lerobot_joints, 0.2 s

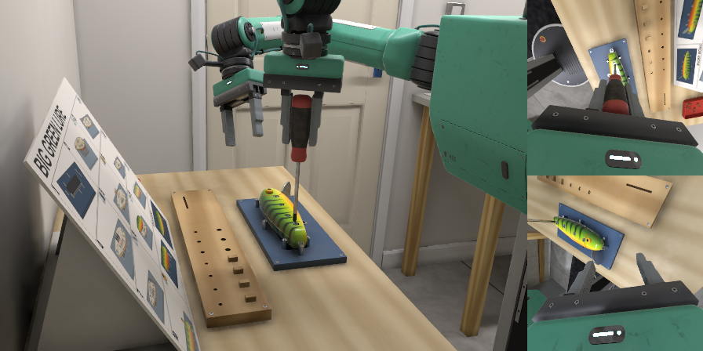R joints 102 66 -97 116 -64 68 -164, 514 -240 111, 0 50 -86, 50 -75 -44, 70. L joints 138 15 -124 108 132 -64 133, 489 18 180, 0 0 -100, 90 -44 0, 29. Torso joints 570. Base. Camera 747 725 387, -26 -90 -34, -96 27 3
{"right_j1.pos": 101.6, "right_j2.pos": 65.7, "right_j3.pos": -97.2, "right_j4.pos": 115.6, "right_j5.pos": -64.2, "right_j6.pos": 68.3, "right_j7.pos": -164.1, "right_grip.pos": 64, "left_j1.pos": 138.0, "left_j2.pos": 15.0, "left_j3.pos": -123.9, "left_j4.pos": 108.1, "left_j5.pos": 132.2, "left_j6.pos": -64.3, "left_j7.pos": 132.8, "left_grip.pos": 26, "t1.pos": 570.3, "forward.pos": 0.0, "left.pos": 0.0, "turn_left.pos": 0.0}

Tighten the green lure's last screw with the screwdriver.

{"right_j1.pos": 101.6, "right_j2.pos": 65.7, "right_j3.pos": -97.2, "right_j4.pos": 115.6, "right_j5.pos": -64.3, "right_j6.pos": 68.3, "right_j7.pos": -164.2, "right_grip.pos": 64, "left_j1.pos": 137.7, "left_j2.pos": 15.0, "left_j3.pos": -124.1, "left_j4.pos": 108.4, "left_j5.pos": 131.9, "left_j6.pos": -63.8, "left_j7.pos": 133.1, "left_grip.pos": 17, "t1.pos": 570.3, "forward.pos": 0.0, "left.pos": 0.0, "turn_left.pos": 0.0}
